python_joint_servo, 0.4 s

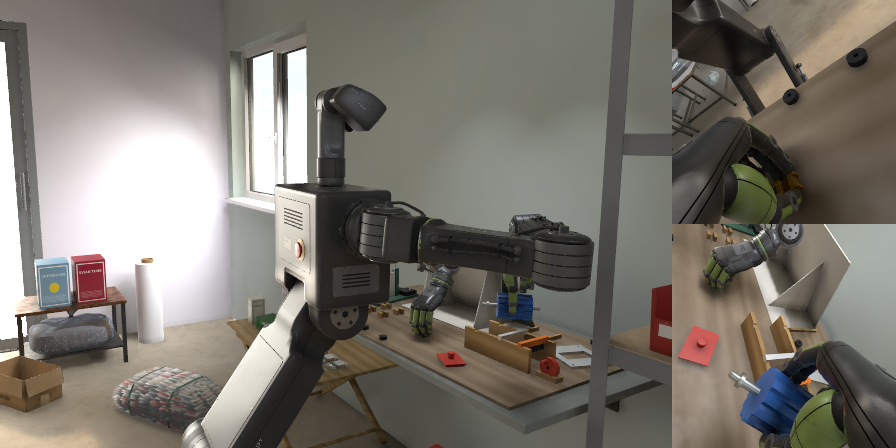R joints 85 62 -86 123 83 -53 7, 416 -146 200, 1 1 -100, 57 82 2, 53, tips 15 14 124, 23 82 125, 6 82 125, -10 43 56, -22 42 51. L joints 76 37 -102 74 114 -91 -131, 414 221 24, 0 -1 -100, 97 26 -1, 13, tips 15 -33 124, 21 -60 125, 4 -61 125, -12 -56 122, -28 -58 109. Torso joints 424. Base. Camera -481 -1157 571, 40 90 -14, 91 -41 0
right.servo_j([1.485, 1.082, -1.498, 2.152, 1.456, -0.933, 0.130])
right.gripper.move(0.053)
right.move_thumb(0.015, 0.014, 0.124)
right.move_index(0.023, 0.082, 0.125)
right.move_middle(0.006, 0.082, 0.125)
right.move_ring(-0.010, 0.043, 0.056)
right.move_little(-0.022, 0.042, 0.051)
left.servo_j([1.329, 0.641, -1.784, 1.294, 1.995, -1.581, -2.294])
left.gripper.move(0.013)
left.move_thumb(0.015, -0.033, 0.124)
left.move_index(0.021, -0.060, 0.125)
left.move_middle(0.004, -0.061, 0.125)
left.move_ring(-0.012, -0.056, 0.122)
left.move_little(-0.028, -0.058, 0.109)
torso.move(0.424)
base.move(0.000, 0.000, 0.000)

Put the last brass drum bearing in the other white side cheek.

right.servo_j([1.486, 1.082, -1.497, 2.153, 1.456, -0.934, 0.131])
right.gripper.move(0.038)
right.move_thumb(0.019, 0.056, 0.110)
right.move_index(0.022, 0.059, 0.121)
right.move_middle(0.005, 0.058, 0.119)
right.move_ring(-0.011, 0.043, 0.056)
left.servo_j([1.331, 0.643, -1.782, 1.299, 1.996, -1.584, -2.291])
left.gripper.move(0.000)
left.move_thumb(0.016, -0.042, 0.121)
left.move_index(0.021, -0.055, 0.124)
left.move_middle(0.004, -0.059, 0.124)
left.move_ring(-0.012, -0.057, 0.122)
left.move_little(-0.027, -0.059, 0.109)
